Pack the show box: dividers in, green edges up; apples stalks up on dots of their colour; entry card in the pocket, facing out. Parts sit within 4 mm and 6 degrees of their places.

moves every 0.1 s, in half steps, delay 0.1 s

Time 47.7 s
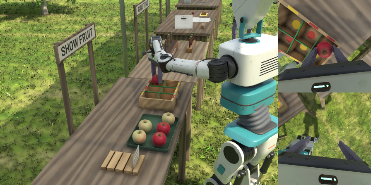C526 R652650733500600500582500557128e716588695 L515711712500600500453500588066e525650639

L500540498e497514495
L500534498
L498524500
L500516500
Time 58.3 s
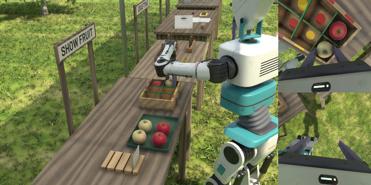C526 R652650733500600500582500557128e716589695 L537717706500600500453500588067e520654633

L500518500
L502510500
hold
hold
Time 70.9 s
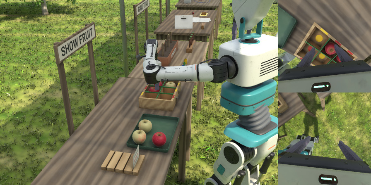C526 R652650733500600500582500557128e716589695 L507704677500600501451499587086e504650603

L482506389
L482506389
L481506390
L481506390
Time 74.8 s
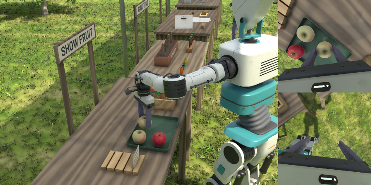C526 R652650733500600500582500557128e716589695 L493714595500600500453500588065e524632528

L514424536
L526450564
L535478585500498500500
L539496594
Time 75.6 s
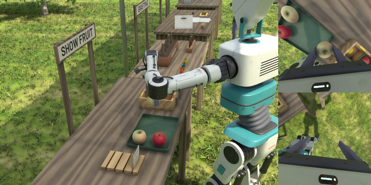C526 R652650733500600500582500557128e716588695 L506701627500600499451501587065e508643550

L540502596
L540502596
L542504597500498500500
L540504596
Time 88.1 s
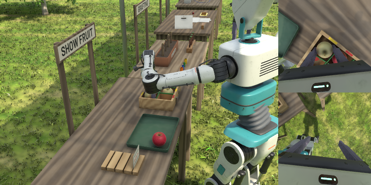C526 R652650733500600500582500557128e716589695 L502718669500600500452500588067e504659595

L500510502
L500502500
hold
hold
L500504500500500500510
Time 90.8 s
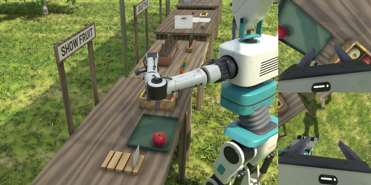C526 R652650733500600500582500557128e716589695 L506705624500600501453499588086e508645552

L508506393
L508504393e580438408
L506504390e587448420
L506504392
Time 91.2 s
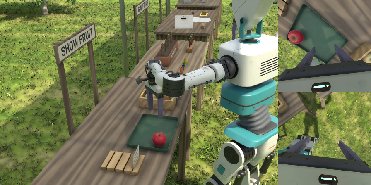C526 R652650733500600500582500557128e716589695 L507706600500600500453500588086e523631530

L508504393
L508504393
L505504402
L506504417
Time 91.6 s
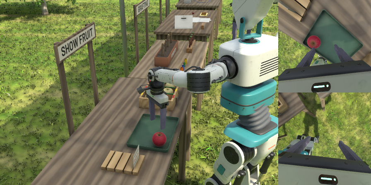C526 R652650733500600500582500557128e716589695 L509707577500600500453500588086e545621516

L504502441
L501500463e531500489
L500500482
hold
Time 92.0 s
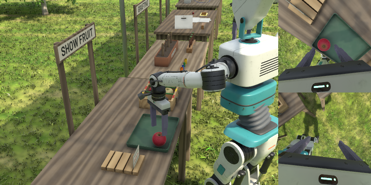C526 R652650733500600500582500557128e716589695 L510707565500600501453500588086e557618512

hold
hold
L498514500
L499528498
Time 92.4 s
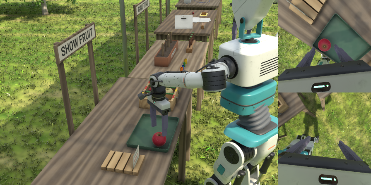C526 R652650733500600500582500557128e716589695 L510708565500600500453500588086e558618512

L499548498
L498560500
L500554500
L500538500
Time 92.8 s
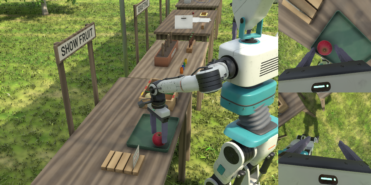C526 R652650733500600500582500557128e716589695 L509719565501600500453500588086e554619513

L500518500
hold
hold
L500500500500500500477
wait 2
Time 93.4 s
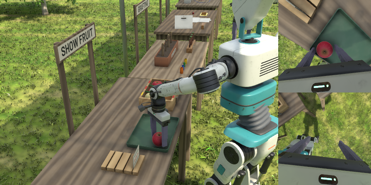C526 R652650733500600500582500557128e716589695 L509722565500600500453500588086e551620513

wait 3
L500500500500500500494
hold
hold
L500486500
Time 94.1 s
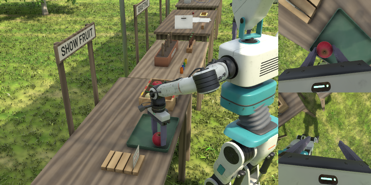C526 R652650733500600500582500557128e716589695 L509722565500600500453500588067e551620513

L500470500e516502494
L500446500
L500428502
L501416515
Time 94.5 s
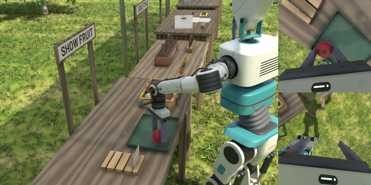C526 R652650733500600500582500557128e716589695 L509716565500600500453500588066e554619512

L502418535
L502450566
L504486596
L507504607e400528539
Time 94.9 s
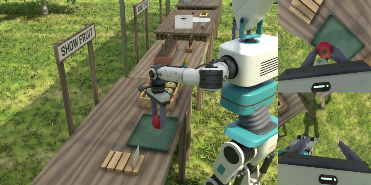C526 R652650733500600500582500557128e716589695 L510700573500600500453500588066e553617513

L511506608e398540547
L513504608
L515504609
L517504607
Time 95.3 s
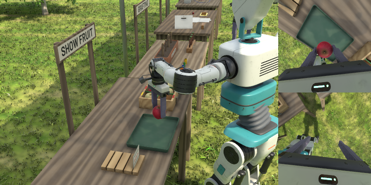C526 R652650733500600500582500557128e716589695 L512701596500600499453501588066e530625524

L518502605
L518502605
L519504608
L521504608
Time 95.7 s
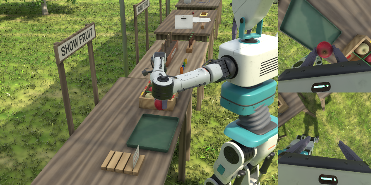C526 R652650733500600500582500557128e716589695 L515702619500600499452501588066e511641545

L524504607
L524504607e479536620
L524502605e487512612
L521502593e495500598
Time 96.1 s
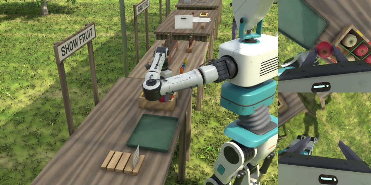C526 R652650733500600500582500557128e716589695 L520703643501600499452501588066e503654573

L518502580e500490578
L513502557e502492552
L508500537e502494533
L504500517e502500517
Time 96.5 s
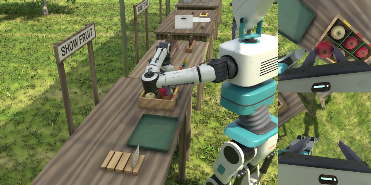C526 R652650733500600500582500557128e716588695 L524703660500600499452501588066e502654591

hold
hold
hold
L500506500
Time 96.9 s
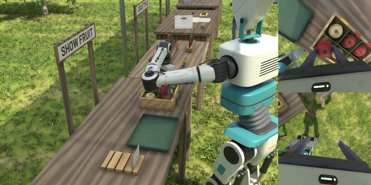C526 R652650733500600500582500557128e716589695 L524703663500600500453500588066e503654593

L500516500
L500530500
L500540500
L500546500
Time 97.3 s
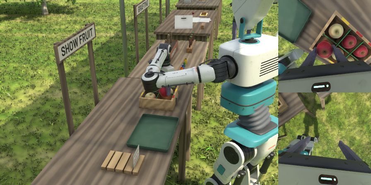C526 R652650733500600500582500557128e716589695 L524707663500600500453500588066e503655592

L500546500
L500540502
L500534502
L500526502
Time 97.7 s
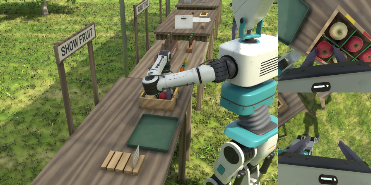C526 R652650733500600500582500557128e716589695 L524717663500600500453500588066e504659591

L500518500
L500508500
hold
hold
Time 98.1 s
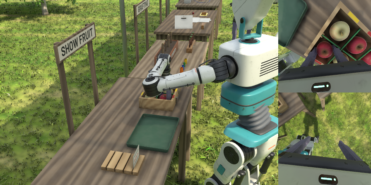C526 R652650733500600500582500557128e716589695 L524721663500600500453500588066e504660591

L500504500500500502510
L500504500500500502504
L500504500500500500500
hold
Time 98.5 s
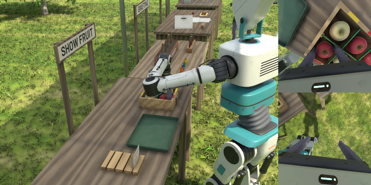C526 R652650733500600500582500557128e716589695 L524721663500600500453500588076e504661591

hold
hold
hold
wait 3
L500486500
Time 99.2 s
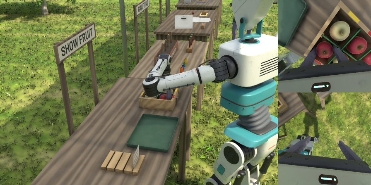C526 R652650733500600500582500557128e716589695 L524721663500600500453500588070e504661591

L500470500
L500446500
L498428493500500500460
L489428469500494500460
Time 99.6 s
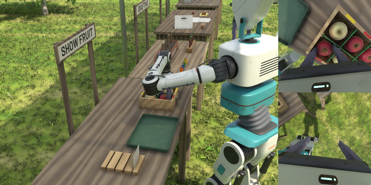C526 R652650733500600500582500557128e716589695 L524715663500600500453500588070e503658592

L480444439500490500460
L473468415500486500500
L469488400498484500500
L468500395498482500473
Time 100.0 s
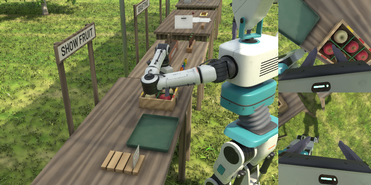C526 R652650733500600500582500557128e716589695 L520702651499600501447499585056e502652580

L468500395498482500500
L466498395498484500500
L466500395499484498500
L468500395500482500500
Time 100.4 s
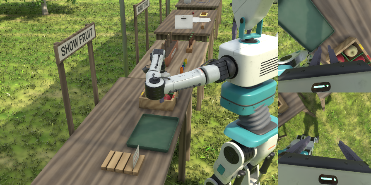C526 R652650733500600500582500557128e716589695 L513702628499600500436499577029e507645554

L466498395500482500500
L466498395498482500500e571452412
L466498395498482500500
L466498395500484500500
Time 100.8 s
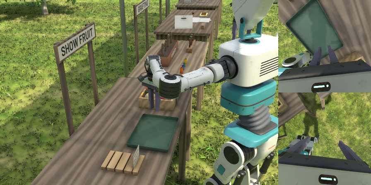C526 R652650733500600500582500557128e716589695 L506702605500600500426500567029e521633531

L466498393498482500500
L468498395498482500500
L466500395498482501500e567484461
L466500395500484502500e561488470
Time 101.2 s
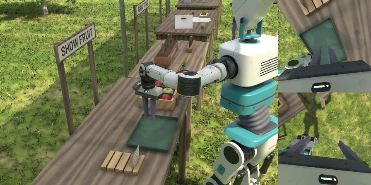C526 R652650733500600500582500557128e716589695 L498701582500600500418500557029e538625519

L468498395500484500500e550486479
L468498395498482500500e541492483
L465498397498482500500
L465500397500482502500
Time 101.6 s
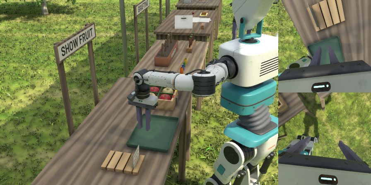C526 R652650733500600500582500557128e716589695 L491701558500600500411500546029e550623513

L467500397500484502500
L472498405498484500500
L474498420498486500500
L481500444498490501500
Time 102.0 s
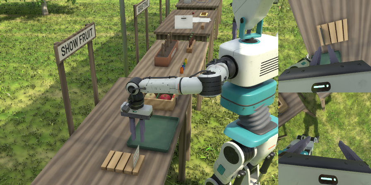C526 R652650733500600500582500557128e716589695 L484701536500600501406500534029e554623511

L488500464498494501500
L494500482
hold
hold
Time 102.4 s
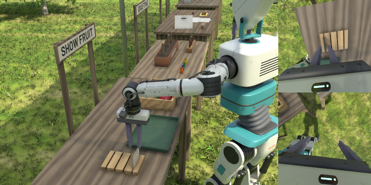C526 R652650733500600500582500557128e716589695 L481701527500600500404500529029e554623511

hold
L500508500
L500520500
L500534502
